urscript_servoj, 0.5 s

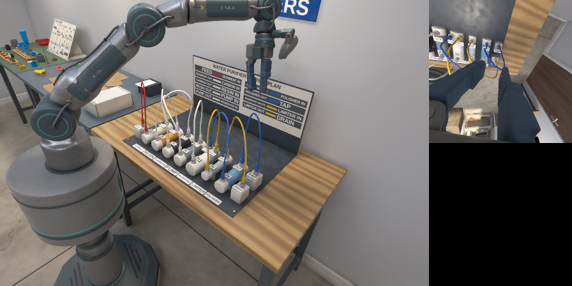R joints 18 43 46 -17 93 148, 652 -272 380, -12 -26 -96, 25 -94 22, 30. Torso joints 186. Base. Camera 56 -876 727, 46 68 -57, 84 -54 4
servoj([0.3089, 0.7537, 0.8087, -0.2880, 1.6155, 2.5914])
rq_move(170)
set_torso([0.186])
set_base([0.000, 0.000, 0.0000])

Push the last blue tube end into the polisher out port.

servoj([0.3100, 0.7496, 0.7990, -0.2874, 1.6236, 2.5882])
